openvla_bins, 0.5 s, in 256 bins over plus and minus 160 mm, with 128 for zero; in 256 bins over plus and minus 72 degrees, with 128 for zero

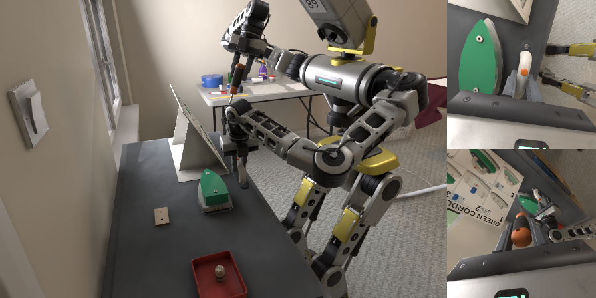R 49 -241 968, -28 94 19, 87 34 -36, 33. L 51 57 962, 3 78 63, 97 -19 18, 20. Base. Camera 574, -4 -90 -43

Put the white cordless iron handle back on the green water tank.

128 128 128 128 128 128 1 61 124 102 126 126 132 24 128 128 128
